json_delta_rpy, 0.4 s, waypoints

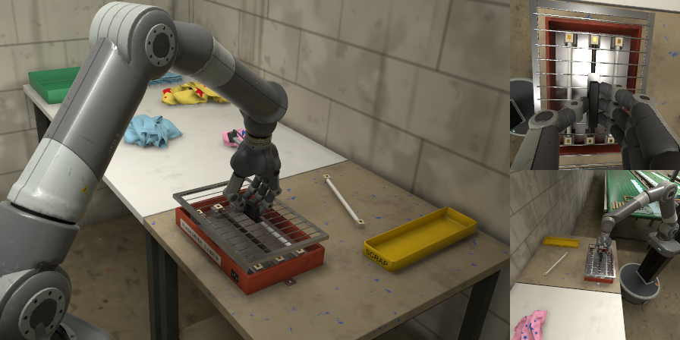R 701 -3 120, 13 15 -98, 90 -44 6, 9, tips 0 -19 174, 30 13 178, 0 13 178, -30 13 178. Base. Camera -274 -529 751, 79 42 -44, 49 -87 5

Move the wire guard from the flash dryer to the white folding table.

{"arm": {"position": {"x": -0.1, "y": -0.3, "z": 8.8}, "rotation": {"roll": 0.0, "pitch": 0.1, "yaw": 0.0}, "grip": 0.00, "thumb": {"thumb_x": 0.0, "thumb_y": 36.1, "thumb_z": -20.8}, "index": {"index_x": 0.0, "index_y": -21.4, "index_z": -9.7}, "middle": {"middle_x": 0.0, "middle_y": -20.7, "middle_z": -9.7}, "ring": {"ring_x": 0.0, "ring_y": -20.5, "ring_z": -9.5}}}
